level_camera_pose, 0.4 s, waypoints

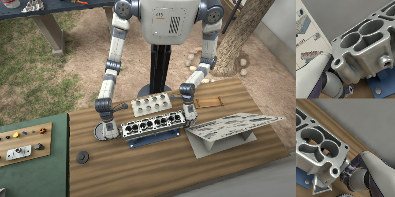R -174 861 239, 0 100 0, 24 0 -97, 0, tips 18 45 123, 22 53 126, 7 46 124, -12 47 122, -27 50 110. L 240 900 336, -6 98 -17, -29 15 95, 27, tips 15 -25 124, 21 -66 125, 4 -68 125, -12 -67 121, -28 -70 109. Base. Camera 950, 1 87 49, 100 -1 0
R457715310500600500524500403000t500500500i500500500m500500500r500500500l500500500 L560725334494598483471515595027t500500500i500500500m500500500r500500500l500500500 B500500500

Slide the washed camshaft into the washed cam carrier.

R457714310501600499525499403000t503531482i496476489m498493495 L560725334494598483471515595019t499497500i500502500m500507500r500507500l500509500
